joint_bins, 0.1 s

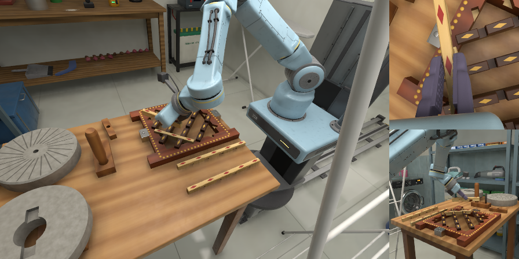R joints 32 50 58 111 -125 89 -79, 613 -46 106, 43 -56 -71, -79 -61 1, 11. Torso joints 465. Base. Camera 755 413 492, -36 -63 -68, -89 45 6

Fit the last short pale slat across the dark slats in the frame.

141 126 130 138 124 119 129 1 129 128 128 128
